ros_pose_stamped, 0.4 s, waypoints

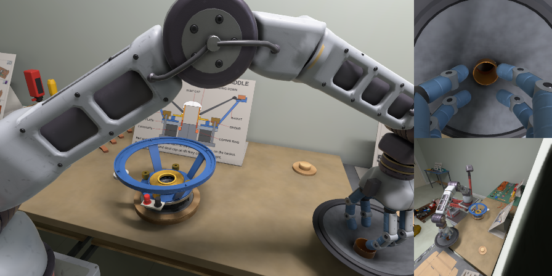R 587 -650 87, 0 1 -100, -87 -49 0, 33, tips 18 -25 147, 18 24 147, -18 25 147, -18 -24 147. Base. Camera 108 -412 488, 87 21 -45, 26 -96 5
pose: {position: {x: 0.5866, y: -0.6497, z: 0.0874}, orientation: {x: -0.864, y: 0.504, z: 0.003, w: 0.002}}
gripper: {position: 0.0330}
thumb: {thumb_x: 0.0182, thumb_y: -0.0247, thumb_z: 0.1468}
index: {index_x: 0.0184, index_y: 0.0242, index_z: 0.1468}
middle: {middle_x: -0.0184, middle_y: 0.0246, middle_z: 0.1468}
ring: {ring_x: -0.0184, ring_y: -0.0241, ring_z: 0.1465}
base: {forward: 0.0000, left: 0.0000, turn_left: 0.000}

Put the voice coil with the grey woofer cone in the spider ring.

pose: {position: {x: 0.5830, y: -0.6521, z: 0.0551}, orientation: {x: -0.864, y: 0.504, z: -0.003, w: 0.004}}
thumb: {thumb_x: 0.0182, thumb_y: -0.0248, thumb_z: 0.1468}
index: {index_x: 0.0184, index_y: 0.0246, index_z: 0.1469}
middle: {middle_x: -0.0184, middle_y: 0.0246, middle_z: 0.1470}
ring: {ring_x: -0.0184, ring_y: -0.0243, ring_z: 0.1466}
base: {forward: 0.0000, left: 0.0002, turn_left: 0.000}
